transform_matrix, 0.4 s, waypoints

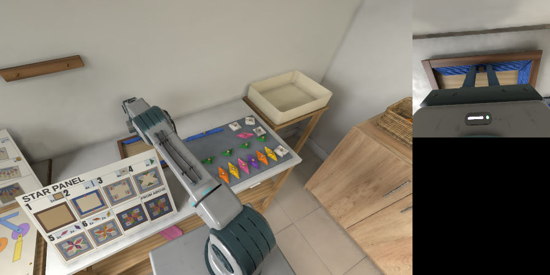R 776 134 30, 14 0 -99, 3 -100 0, 24. Base. Camera -6 117 797, 60 -28 -75, -43 -90 0
matrix: 0.990 0.034 0.140 0.776 0.034 -0.999 0.000 0.134 0.140 0.004 -0.990 0.030; gripper: 0.024
base: 0.000 0.000 0.000

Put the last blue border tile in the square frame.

matrix: 0.990 0.037 0.139 0.772 0.037 -0.999 0.001 0.125 0.139 0.004 -0.990 0.050
base: 0.000 0.000 0.001
